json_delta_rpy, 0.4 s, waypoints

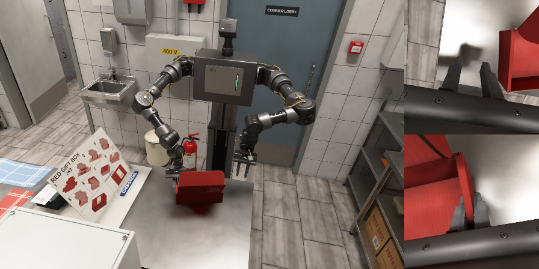R 617 -137 919, 52 16 -84, 30 -95 0, 9. L 526 180 1031, 21 -3 -98, 1 -100 4, 30. Base. Camera 1516 159 1930, -81 -16 -57, -21 98 4

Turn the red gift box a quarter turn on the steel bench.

{"right": {"position": {"x": 29.3, "y": -9.4, "z": -0.2}, "rotation": {"roll": 0.0, "pitch": 0.0, "yaw": 16.6}, "grip": 0.01}, "left": {"position": {"x": 0.5, "y": -0.4, "z": -0.4}, "rotation": {"roll": 0.0, "pitch": 0.3, "yaw": 0.0}}, "base": {"forward": 0.1, "left": 0.0, "turn_left": 0.0}}
